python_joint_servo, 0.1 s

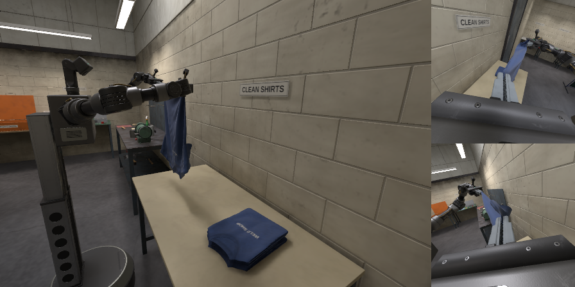R joints 116 64 -107 83 5 52 -73, 617 -330 756, 35 94 1, 94 -35 0, 3. L joints 105 41 -62 86 -51 27 -88, 618 127 794, 33 -91 -26, -94 -34 0, 3. Torso joints 938. Base. Camera 203 -1465 722, 48 85 -24, 87 -49 2
right.servo_j([2.022, 1.123, -1.860, 1.443, 0.092, 0.915, -1.279])
right.gripper.move(0.003)
left.servo_j([1.834, 0.717, -1.079, 1.498, -0.895, 0.467, -1.529])
left.gripper.move(0.003)
torso.move(0.938)
base.move(0.000, 0.000, 0.000)

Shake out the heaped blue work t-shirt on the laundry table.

right.servo_j([2.023, 1.123, -1.861, 1.444, 0.093, 0.915, -1.281])
right.gripper.move(0.000)
left.servo_j([1.834, 0.718, -1.078, 1.500, -0.894, 0.466, -1.528])
left.gripper.move(0.005)
